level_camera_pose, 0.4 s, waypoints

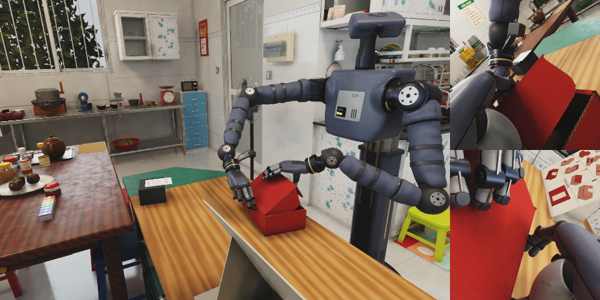R 68 503 942, 16 97 -17, 26 -21 -94, 65, tips 15 7 124, 22 87 125, 6 87 125, -10 40 66, -21 39 59. L 196 439 978, -41 89 18, 82 45 -34, 96, tips 13 10 123, 21 -107 124, 4 -106 125, -12 -107 122, -28 -103 103. Base. Camera 1299, -1 29 96, 100 3 0
R517626486516597483526479406065t500500500i500500500m500500500r500500500l500500500 L549610494459589518582545466096t500500500i500500500m500500500r500500500l500500500 B500500500

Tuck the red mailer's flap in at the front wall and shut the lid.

R518626486516597483527479406064i506499500m500501500r500500501l500500499 L548610494458589518582545465093t495494501i500503501r499500500l500499499 B500500501
